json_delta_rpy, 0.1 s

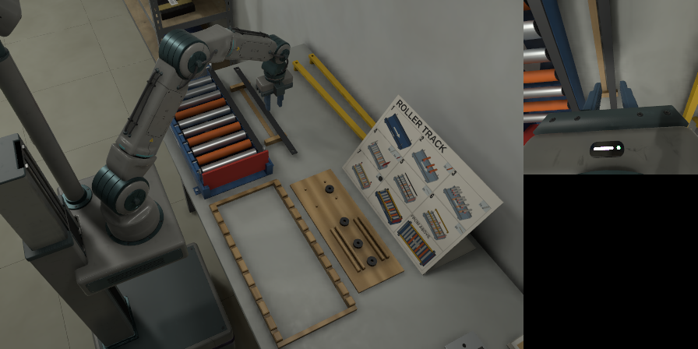R 605 216 905, 0 0 -100, 100 2 0, 33. Base. Camera 110 -785 1967, 25 56 -79, 91 -41 0

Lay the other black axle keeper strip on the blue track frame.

{"arm": {"position": {"x": -0.2, "y": 19.3, "z": -5.7}}}
